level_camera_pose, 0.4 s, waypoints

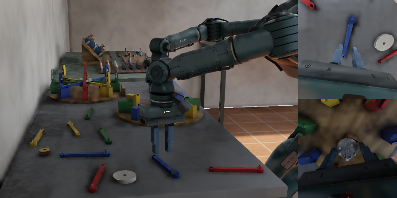R 42 368 1458, 0 100 -1, 65 1 76, 66. L 36 374 955, 0 100 0, -91 0 -41, 26. Base. Camera 427, 0 24 97, 100 0 0
R510592614500600499565501576066 L509594489500600500409500459026 B500500500

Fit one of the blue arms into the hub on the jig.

R510592615500600499565500576069 L509596489
